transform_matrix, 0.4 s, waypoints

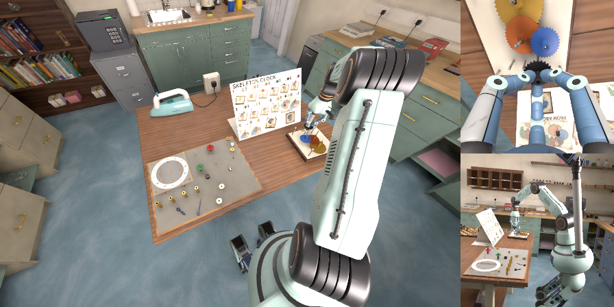R 401 -429 124, -1 -1 -100, 64 77 -1, 7, tips 0 -11 146, 11 7 146, -9 5 147. Base. Head -24 55. Camera 41 180 679, 52 -23 -82, -41 -91 0
matrix: -0.769 0.639 -0.006 0.401 0.639 0.769 -0.006 -0.429 0.001 -0.008 -1.000 0.124; gripper: 0.007; thumb: 0.000 -0.011 0.146; index: 0.011 0.007 0.146; middle: -0.009 0.005 0.147
base: 0.000 0.000 0.000
head: -0.420 0.960

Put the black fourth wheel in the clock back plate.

matrix: -0.769 0.639 -0.006 0.403 0.639 0.769 -0.006 -0.429 0.000 -0.008 -1.000 0.113; gripper: 0.000; thumb: 0.000 -0.004 0.142; index: 0.001 0.001 0.140; middle: 0.001 0.000 0.141
head: -0.418 0.958
